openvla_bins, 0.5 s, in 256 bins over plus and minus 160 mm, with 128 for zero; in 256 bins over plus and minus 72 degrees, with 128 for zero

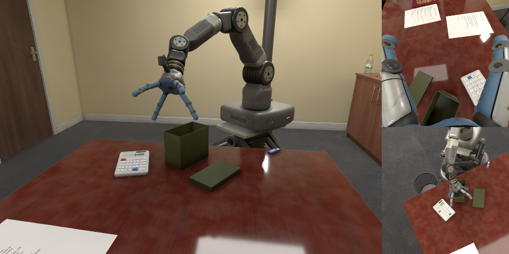R -71 -49 731, -14 89 -43, -49 32 81, 126, tips 0 -95 107, 95 0 109, 0 96 108, -96 0 108. Camera 390, -1 -95 -32

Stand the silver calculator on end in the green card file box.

52 143 178 124 106 124 255 128 128 128 128 128 128 128 128 128 128 128 128
